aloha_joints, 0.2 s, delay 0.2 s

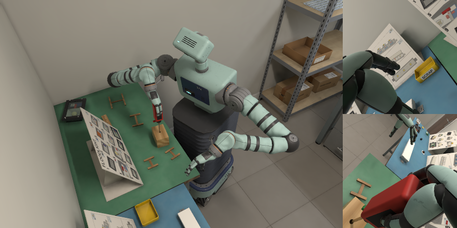R joints 78 53 -29 139 120 -108 72, 353 -61 241, 0 0 -100, 50 87 0, 36, tips 12 14 105, 18 62 105, 4 63 105. L joints 9 77 0 141 51 -59 67, 463 267 148, 43 -13 -89, -86 23 -45, 81, tips 13 10 103, 18 -89 104, 3 -89 105. Torso joints 187. Base. Camera 985 637 1165, -51 -48 -71, -66 75 -4
[0.159, 1.338, 0.005, 2.468, 0.883, -1.037, 1.176, 1.00, 0.013, 0.010, 0.103, 0.018, -0.089, 0.104, 0.003, -0.089, 0.105, 1.356, 0.917, -0.515, 2.417, 2.097, -1.891, 1.251, 0.45, 0.012, 0.014, 0.105, 0.018, 0.062, 0.105, 0.004, 0.063, 0.105, 0.187, 0.000, 0.000, 0.000]

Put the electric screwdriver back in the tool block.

[0.159, 1.339, 0.007, 2.469, 0.884, -1.037, 1.177, 1.00, 0.013, 0.010, 0.103, 0.018, -0.089, 0.104, 0.003, -0.089, 0.105, 1.263, 0.886, -0.528, 2.451, 2.009, -1.897, 1.236, 0.26, 0.015, 0.041, 0.097, 0.018, 0.046, 0.101, 0.004, 0.052, 0.101, 0.187, 0.000, 0.000, 0.000]
